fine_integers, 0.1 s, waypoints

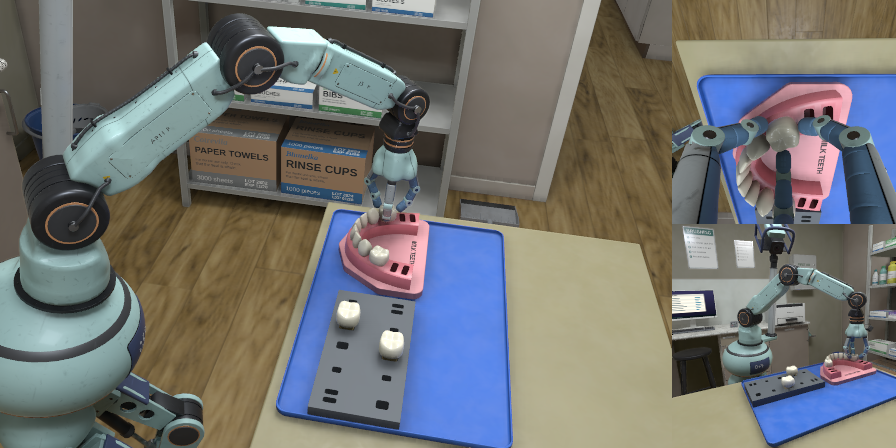R 555 200 74, -3 0 -100, 67 -74 -2, 39, tips 0 -28 146, 22 13 146, -25 14 146. Base. Camera 246 -971 905, 13 80 -59, 99 -13 5
55472,20025,7381,-29159,-11320,339,3852,0,-2796,14628,2210,1304,14554,-2470,1354,14602,0,0,0

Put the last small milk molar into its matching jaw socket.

55347,19772,9280,-29159,-11328,326,6972,0,-4296,14628,3610,2104,14654,-3670,2054,14602,-2,0,1
